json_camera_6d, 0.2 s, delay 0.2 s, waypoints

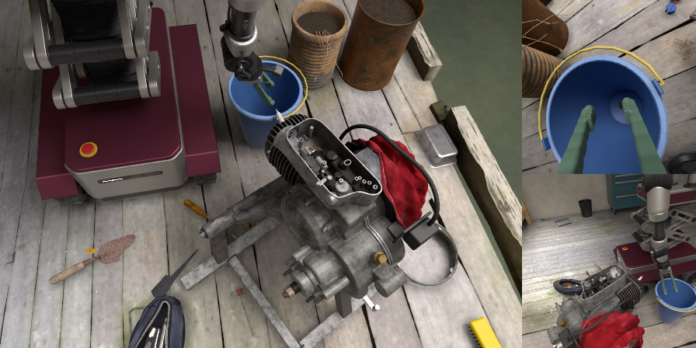R 24 -244 1171, 31 18 93, 0 98 -19, 42. Camera 1204, 4 -47 -88
{"arm": {"position": [0.024, -0.244, 1.171], "rotation": [0.951, -0.063, -0.301, 0.005, 0.982, -0.189], "gripper": 0.042}}

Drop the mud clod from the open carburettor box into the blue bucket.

{"arm": {"position": [0.024, -0.251, 1.151], "rotation": [0.951, -0.063, -0.301, 0.005, 0.982, -0.190], "gripper": 0.029}}
